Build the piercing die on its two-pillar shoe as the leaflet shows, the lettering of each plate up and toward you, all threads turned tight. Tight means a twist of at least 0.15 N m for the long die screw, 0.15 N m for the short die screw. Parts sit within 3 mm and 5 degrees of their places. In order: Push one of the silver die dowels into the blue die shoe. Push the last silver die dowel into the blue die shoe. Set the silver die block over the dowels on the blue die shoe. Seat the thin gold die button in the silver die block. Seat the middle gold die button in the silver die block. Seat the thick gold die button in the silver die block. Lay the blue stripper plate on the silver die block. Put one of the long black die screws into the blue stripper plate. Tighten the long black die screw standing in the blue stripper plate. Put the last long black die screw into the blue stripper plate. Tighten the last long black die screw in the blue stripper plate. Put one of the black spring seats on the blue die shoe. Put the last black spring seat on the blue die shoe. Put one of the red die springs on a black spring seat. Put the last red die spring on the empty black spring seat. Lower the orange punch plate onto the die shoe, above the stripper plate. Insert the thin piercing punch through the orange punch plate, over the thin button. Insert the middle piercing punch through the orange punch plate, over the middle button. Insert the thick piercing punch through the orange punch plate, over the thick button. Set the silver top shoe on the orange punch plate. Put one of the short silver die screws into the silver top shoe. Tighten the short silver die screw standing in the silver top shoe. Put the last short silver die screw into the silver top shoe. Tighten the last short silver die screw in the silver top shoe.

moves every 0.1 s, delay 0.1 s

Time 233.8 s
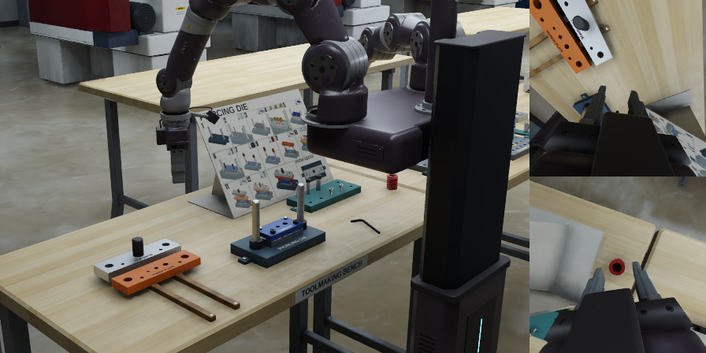C519 R537667797462592510525500597052e575573738 L446638648500600500485500599042e481524626

hold
hold
hold
R497503499
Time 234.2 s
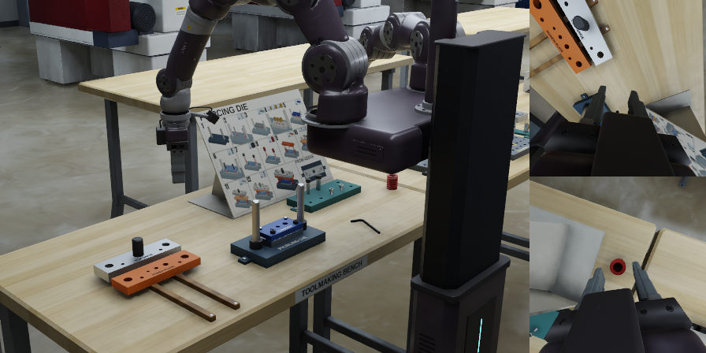C519 R537667797462592510525500597052e575572738 L446638648500600500485500599042e481524626

R495509498
R496514498
R498516498
R500514499
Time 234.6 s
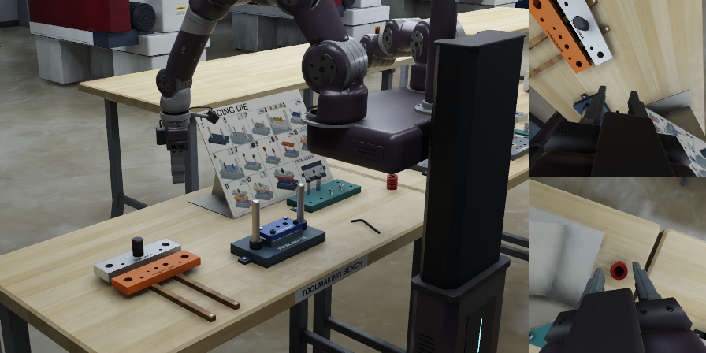C519 R535671797462592509525500597052e575577737 L446638648500600500485500599042e481524626

R501509499
R501504499
hold
hold
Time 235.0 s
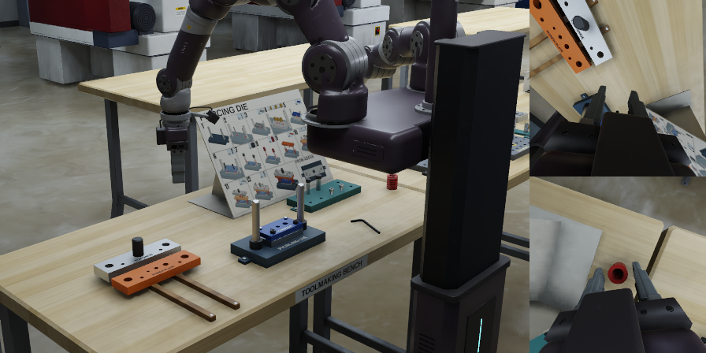C519 R535675797462592509525500597052e575585736 L446638648500600500485500599042e481524626

R500498498500500500460
R500498498500500500460
R501498498500500500462
hold
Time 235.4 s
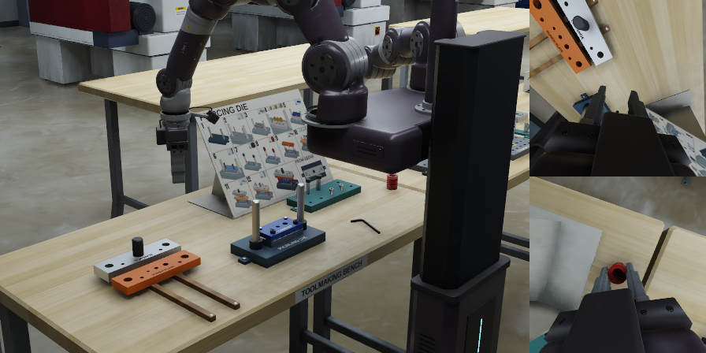C519 R535675797462592509525500597031e575585735 L446638648500600500485500599042e481524626

hold
hold
R501490499
R504482498
R513478494
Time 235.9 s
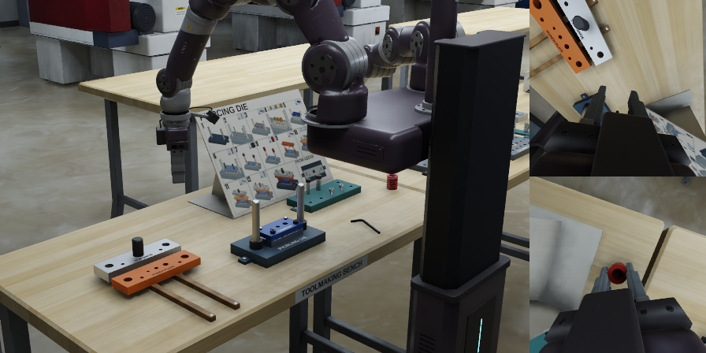C519 R535674797462592509525500597031e575583736 L446638648500600500485500599042e481524626

R522477488
R530475480500498500500
R534473471500496500500
R530471462499493500500
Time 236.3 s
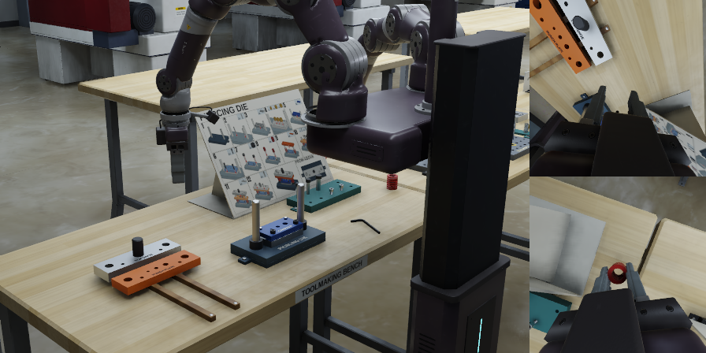C519 R543665793462592510524499597031e579564738 L446638648500600500485500599042e481524626

R522470457499490500500
R510471452499488500500
R499474450499486500500
R490476449499484500500
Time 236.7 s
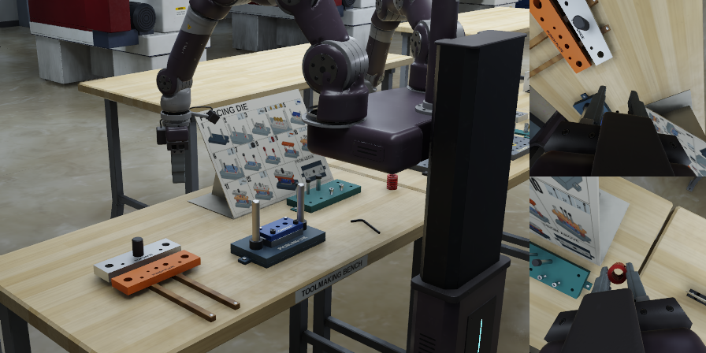C519 R553653775461592506512499599031e584543733 L446638648500600500485500599042e481524626

R484478449499483500500
R481479449499483500500
R480481449499483500500
R479482449499483500500
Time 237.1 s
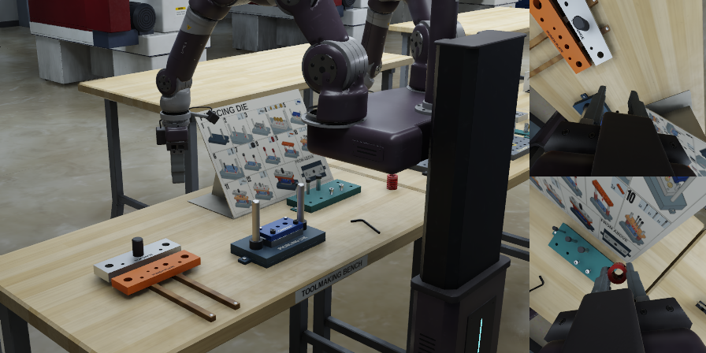C519 R547644754461592497488499599031e580530724 L446638648500600500485500599042e481524626

R479484449499484500500
R479485449499484500500
R479486449499483501500
R478487448499483501500
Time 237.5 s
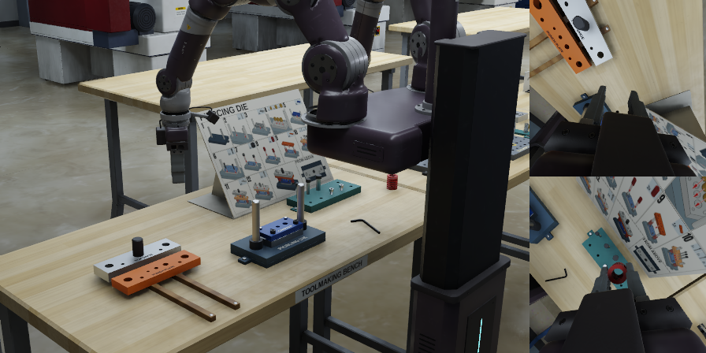C519 R538637733464592488466499594031e573522713 L446638648500600500485500599042e481524626

R478489448499484500500
R479490448499484500500
R478491448499484501500
R478493449499484501500
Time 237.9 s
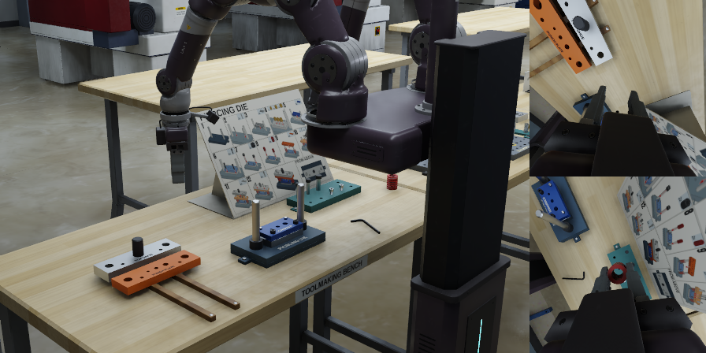C519 R528633711468593479444500583031e566517701 L446638648500600500485500599042e481524626

R478494449499485501500
R478496449499485501500
R478497449499485500500
R477498449499485500500
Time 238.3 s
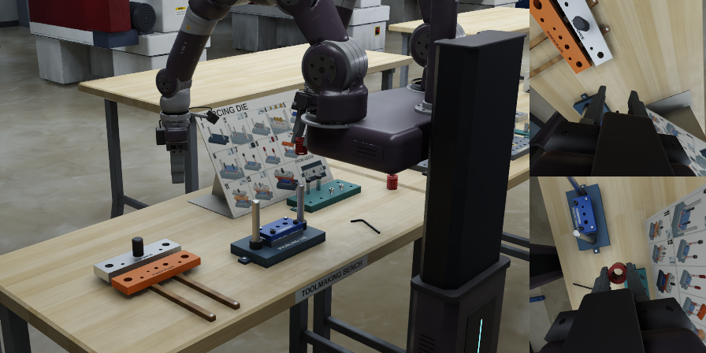C519 R519631690473592473427499569031e559515689 L446638648500600500485500599042e481524626

R477498449499485501500
R478499449499486501500
R478500449499486501500
R477500450499486501500
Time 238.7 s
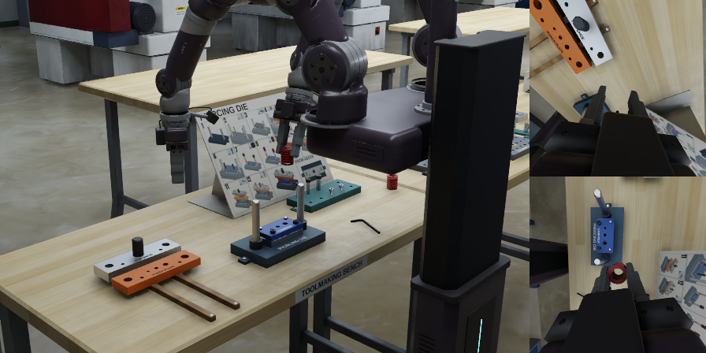C519 R509631668480592467414500552031e550516678 L446638648500600500485500599042e481524626

R477500450499486501500
R479503453499487500500
R481506456499489500500
R482509461499493501500
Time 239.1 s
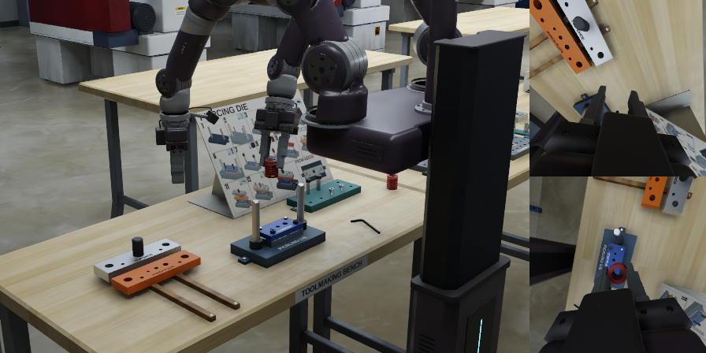C519 R499632647488592464406500533031e542519666 L446638648500600500485500599042e481524626

R485511467499495501500
R489510476
R494507485
R496503493
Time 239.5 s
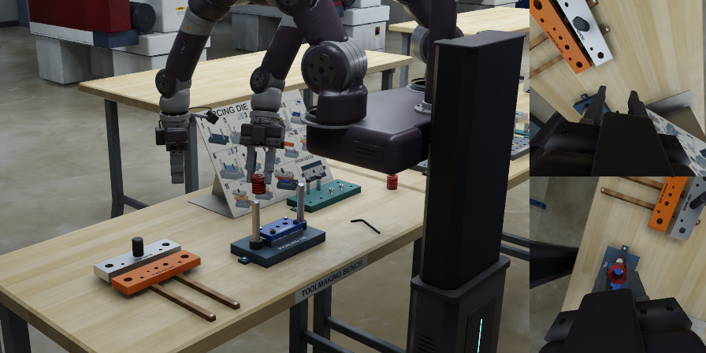C519 R493637634491592463403501525031e536526659 L446638647500600500485500599042e481524626

R499502496
hold
hold
hold
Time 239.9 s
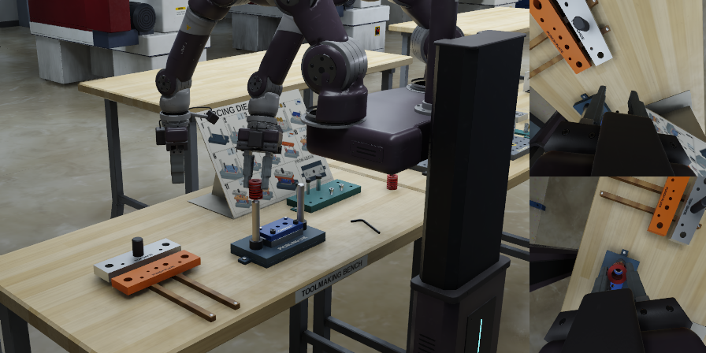C519 R491638631490592462403500526031e535527657 L446638648500600500485500599042e481524626

R501499500
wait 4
R502499501
hold
R502499501
hold
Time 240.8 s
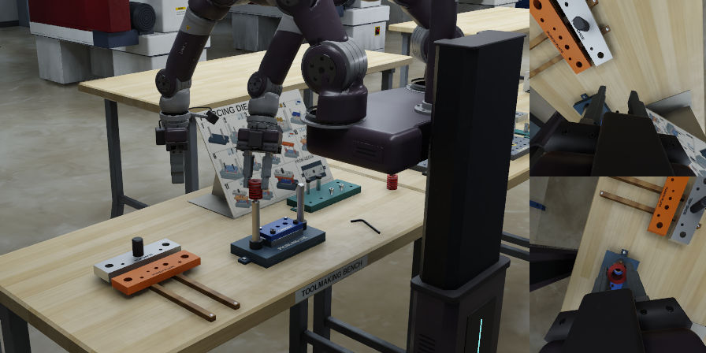C519 R491638632490592462403500526031e535527657 L446638648500600500485500599042e481524626

hold
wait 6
R501500498501499500500
R501501497
R501503498
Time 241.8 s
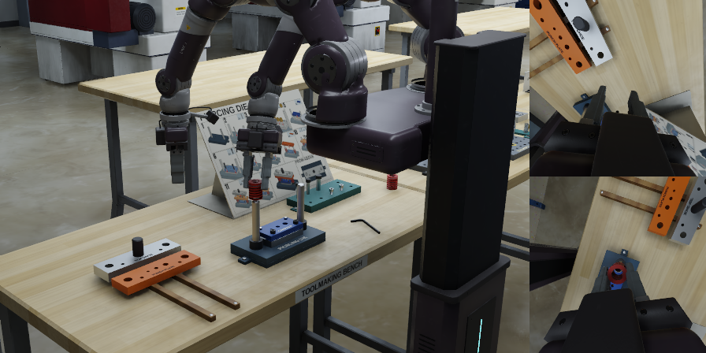C519 R491638631491592463403500525031e535528657 L446638648500600500485500599042e481524626

R501504499
R501507500
R502510500
R502518500
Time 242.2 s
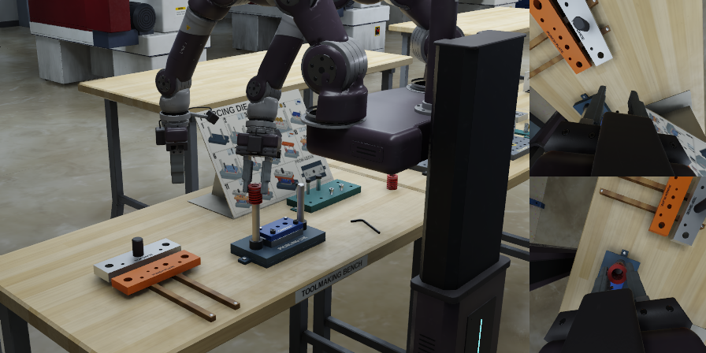C519 R491641631491592463403500525031e534529657 L446638648500600500485500599042e481524626

R501527500
R501534500
R501538500
R501533500
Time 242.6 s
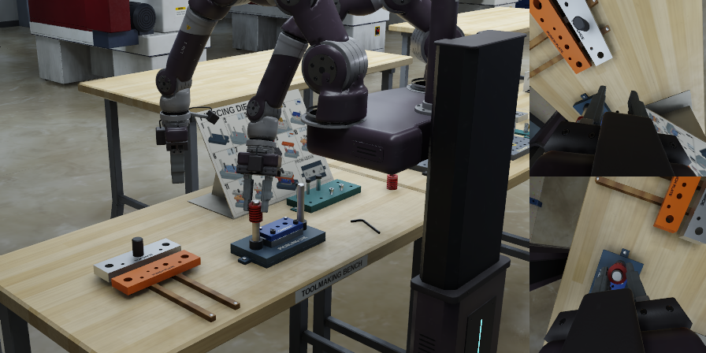C519 R491654631491592463403501524031e531539656 L446638648500600500485500599042e481524626

R501524500
R501515500500500501500
R502509500
R502504500
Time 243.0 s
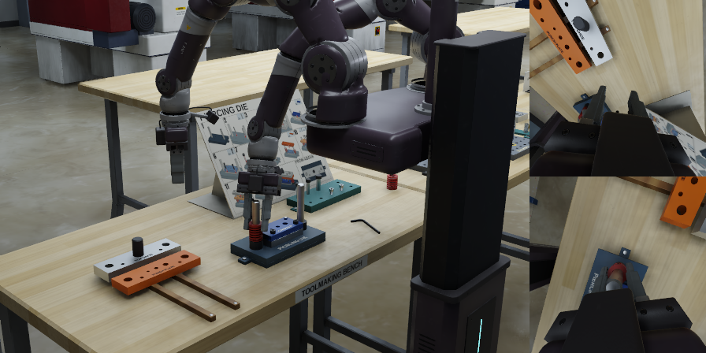C519 R491664631490592463403500524031e529550656 L446638648500600500485500599042e481524626

hold
hold
R502502500501500500512
hold
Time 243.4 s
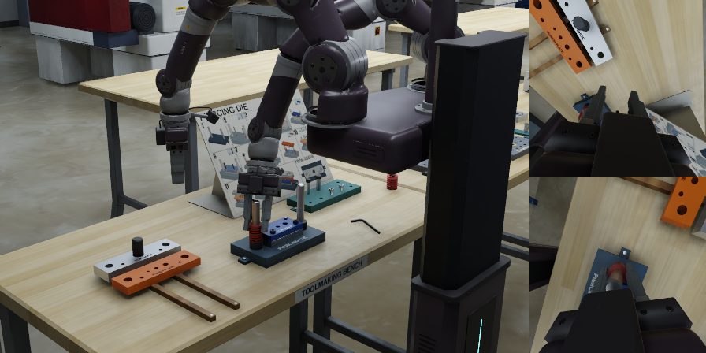C519 R491664631490592462403500524033e530550656 L446638648500600500485500599042e481524626

hold
R501498500500500500500
R502495500
R502489500
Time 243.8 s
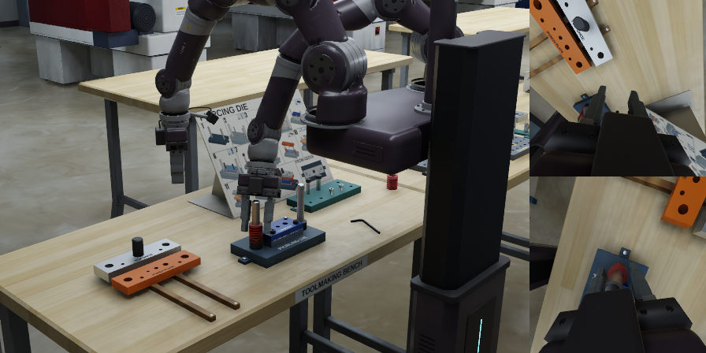C519 R491665631491592463403500524043e529551656 L446638648500600500485500599042e481524626

R502483501502500500500
R502478503505500499500
R505477508511500497500
R508477513519500494500
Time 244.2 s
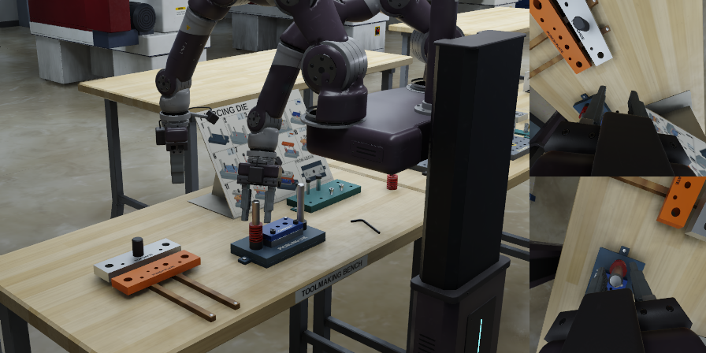C519 R491657632491594468403500525043e530544655 L446638648500600500485500599042e481524626

R509475518523500494500
R510471522521500495500
R511468524515500497500
R511469523
